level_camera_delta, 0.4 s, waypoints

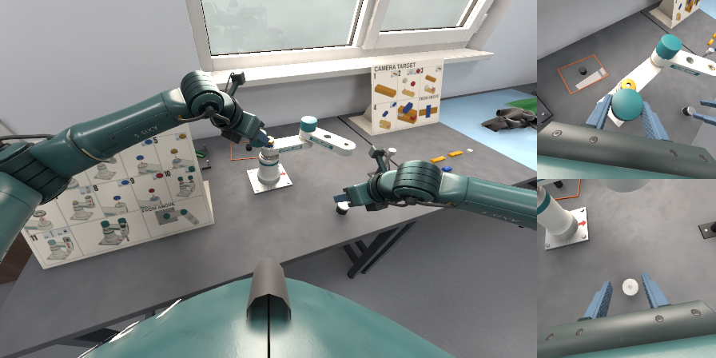R 224 413 344, -18 83 53, 95 0 32, 52. L -33 287 451, 40 74 54, 80 0 -60, 50. Base. Head 0 45. Camera 497, 0 71 71, 100 0 0

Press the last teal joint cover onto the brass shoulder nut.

L518503522500500500490 B500500500
